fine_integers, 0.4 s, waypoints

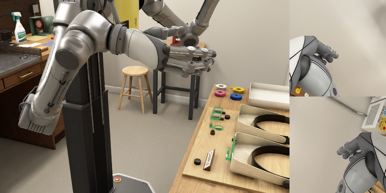R 515 -445 1324, 67 74 3, 70 -63 -35, 104, tips 9 -10 133, 25 112 135, 7 113 135, -11 113 131. L 609 269 1397, 29 -95 -7, -95 -29 7, 104, tips 9 10 133, 25 -112 135, 7 -113 135, -11 -113 131. Base. Camera 670 -1050 1466, -37 83 -40, 91 41 0
51452,-44526,132417,-17160,-4152,-15017,10370,876,-998,13307,2490,11222,13493,653,11266,13535,-1139,11306,13135,60898,26913,139705,15115,-10378,13288,10370,877,988,13310,2492,-11248,13484,651,-11252,13532,-1136,-11326,13128,0,0,0

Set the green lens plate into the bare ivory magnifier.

51443,-44619,132405,-17153,-4168,-15033,10370,876,-994,13308,2491,11222,13493,654,11266,13535,-1140,11305,13136,60898,26799,139741,15098,-10382,13301,10370,877,987,13311,2492,-11248,13484,651,-11251,13532,-1136,-11326,13128,4003,-6646,503
